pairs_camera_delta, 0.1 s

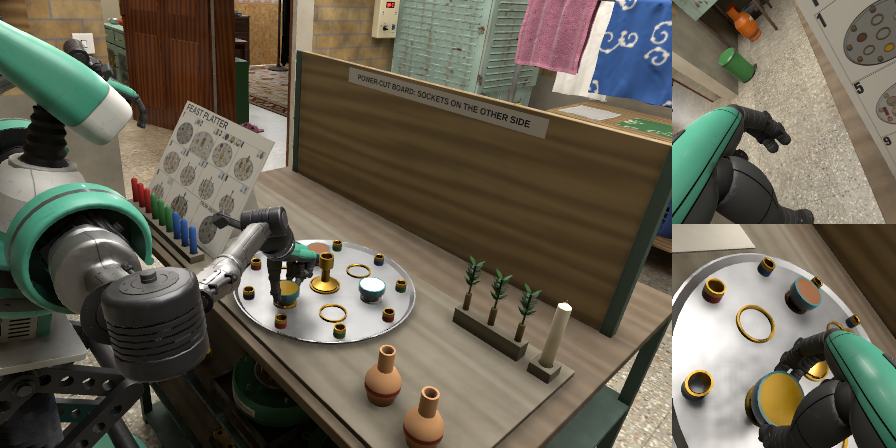R -101 129 1001, -6 89 44, 41 -38 83, 48, tips 15 15 124, 24 77 125, 5 78 125, -10 43 56, -22 42 51. L -577 -273 1382, -8 89 44, -62 30 -72, 67, tips 15 -6 125, 24 -88 126, 6 -88 125, -10 -40 66, -22 -39 60. Base. Camera 620, 7 -89 -45

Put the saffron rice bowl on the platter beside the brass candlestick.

R: position x=-1 y=+2 z=+1 grip=-13 thumb thumb_x=+0 thumb_y=-1 thumb_z=+0 index index_x=+0 index_y=+1 index_z=+0 middle middle_x=+0 middle_y=+1 middle_z=+0 ring ring_x=+0 ring_y=+0 ring_z=+0 little little_x=+0 little_y=+0 little_z=+0 | L: position x=+0 y=+0 z=+0 rotation rx=+0.0 ry=+0.1 rz=+0.1 grip=+1 thumb thumb_x=+0 thumb_y=+0 thumb_z=+0 index index_x=+0 index_y=+0 index_z=+0 middle middle_x=+0 middle_y=+0 middle_z=+0 ring ring_x=+0 ring_y=+1 ring_z=+0 little little_x=+0 little_y=+0 little_z=+0 | base forward=+0 left=+0 turn_left=+0.0
